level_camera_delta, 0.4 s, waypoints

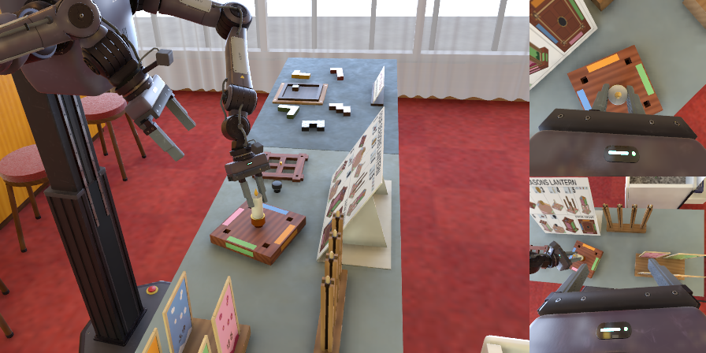R -187 441 849, 54 84 -2, -6 2 -100, 110. L -66 774 1093, 23 89 -40, -87 0 -49, 31. Base. Camera 1694, -3 54 84, 100 6 0

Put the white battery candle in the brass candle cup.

R500500500500500500500 L500513500500500500469 B500500500
